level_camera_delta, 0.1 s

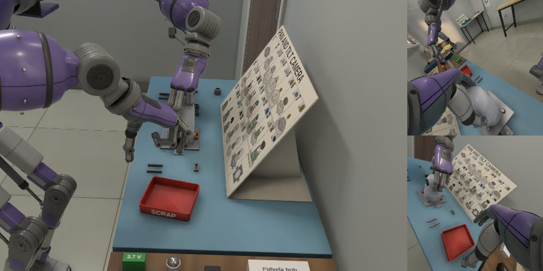R -69 481 667, 0 100 0, 91 0 42, 84, tips 16 -3 124, 24 96 125, 6 96 125, -10 40 66. L -29 539 935, -2 100 1, 29 -1 96, 63, tips 16 -7 124, 25 -85 125, 6 -85 125, -10 -43 55. Base. Camera 633, 3 55 83, 100 -6 0

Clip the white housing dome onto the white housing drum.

R501501500500500500501t500499500i500500500m500500500r500500500 L500514501501500500485t501467495i498516499m499515498r500500500
